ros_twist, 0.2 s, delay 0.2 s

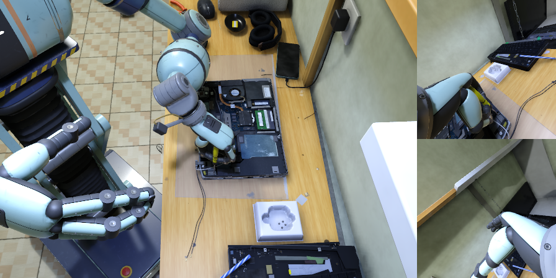R 506 -37 492, 7 94 -32, 99 -10 -8, 96, tips 15 -12 123, 21 106 124, 4 106 125, -13 107 122. L 445 225 80, 8 -5 -100, -92 -40 -5, 0, tips 18 -35 107, 19 -56 108, 7 -45 63, -10 -43 55. Camera 707 -103 814, -36 41 -84, 74 67 1

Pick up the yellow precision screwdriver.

right_twist: {linear: {x: 0.000, y: 0.000, z: 0.000}, angular: {x: 0.00, y: 0.00, z: 0.00}}
right_gripper: {position: 0.096}
right_thumb: {thumb_x: 0.000, thumb_y: 0.000, thumb_z: 0.000}
right_index: {index_x: 0.000, index_y: 0.000, index_z: 0.000}
right_middle: {middle_x: 0.000, middle_y: 0.000, middle_z: 0.000}
right_ring: {ring_x: 0.000, ring_y: 0.000, ring_z: 0.000}
left_twist: {linear: {x: 0.001, y: 0.000, z: -0.006}, angular: {x: 0.00, y: 0.00, z: 0.00}}
left_gripper: {position: 0.000}
left_thumb: {thumb_x: 0.000, thumb_y: 0.000, thumb_z: 0.000}
left_index: {index_x: 0.000, index_y: 0.000, index_z: 0.000}
left_middle: {middle_x: 0.000, middle_y: 0.000, middle_z: 0.000}
left_ring: {ring_x: 0.000, ring_y: 0.000, ring_z: 0.000}
